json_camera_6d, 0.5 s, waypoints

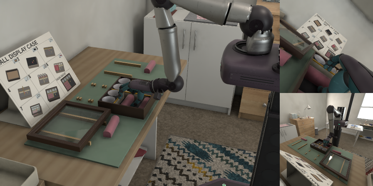R -57 32 1483, -51 65 57, -80 -60 -2, 50, tips 15 15 124, 23 79 125, 6 80 125, -10 40 66, -22 40 58. Base. Camera 1599, 0 -87 -49
{"arm": {"position": [-0.057, 0.032, 1.483], "rotation": [-0.326, 0.464, -0.824, -0.797, -0.604, -0.025], "gripper": 0.050, "thumb": [0.015, 0.015, 0.124], "index": [0.023, 0.079, 0.125], "middle": [0.006, 0.080, 0.125], "ring": [-0.010, 0.040, 0.066], "little": [-0.022, 0.040, 0.058]}, "base": [0.000, 0.000, 0.000]}

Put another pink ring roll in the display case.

{"arm": {"position": [-0.078, 0.027, 1.489], "rotation": [-0.326, 0.463, -0.824, -0.763, -0.644, -0.060], "gripper": 0.055, "thumb": [0.015, 0.010, 0.124], "index": [0.023, 0.079, 0.125], "middle": [0.006, 0.080, 0.126], "ring": [-0.010, 0.041, 0.066], "little": [-0.021, 0.039, 0.059]}, "base": [0.000, 0.000, 0.000]}
